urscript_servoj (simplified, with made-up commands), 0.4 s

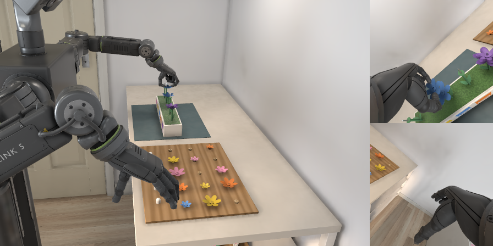R joints -64 72 91 126 88 -81 17, 360 -439 286, 0 0 -100, 100 0 0, 81, tips 13 -10 103, 18 89 104, 3 90 105, -11 90 102, -24 88 86. L joints 92 99 -96 103 81 -50 12, 442 524 162, 0 0 -100, -100 -9 0, 16, tips 15 -19 91, 15 -58 92, 5 -37 56, -8 -34 50, -18 -34 45. Torso joints 724. Base. Camera 376 -924 661, 9 90 -42, 100 -8 4
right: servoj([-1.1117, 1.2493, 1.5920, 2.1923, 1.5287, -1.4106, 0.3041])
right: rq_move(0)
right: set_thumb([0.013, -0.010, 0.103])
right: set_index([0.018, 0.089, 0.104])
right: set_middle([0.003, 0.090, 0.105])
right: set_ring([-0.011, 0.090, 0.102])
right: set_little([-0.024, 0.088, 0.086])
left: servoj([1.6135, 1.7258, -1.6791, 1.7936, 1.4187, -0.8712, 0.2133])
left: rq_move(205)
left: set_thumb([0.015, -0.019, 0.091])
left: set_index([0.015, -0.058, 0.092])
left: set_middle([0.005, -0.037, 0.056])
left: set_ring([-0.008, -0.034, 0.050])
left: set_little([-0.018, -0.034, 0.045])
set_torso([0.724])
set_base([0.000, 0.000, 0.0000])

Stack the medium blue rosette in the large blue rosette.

left: servoj([1.5791, 1.7176, -1.7135, 1.7853, 1.3953, -0.8048, 0.2370])
left: rq_move(252)
left: set_thumb([0.014, -0.022, 0.090])
left: set_index([0.015, -0.053, 0.090])
left: set_middle([0.005, -0.037, 0.057])
left: set_ring([-0.008, -0.034, 0.051])
set_base([0.000, 0.000, -0.0001])
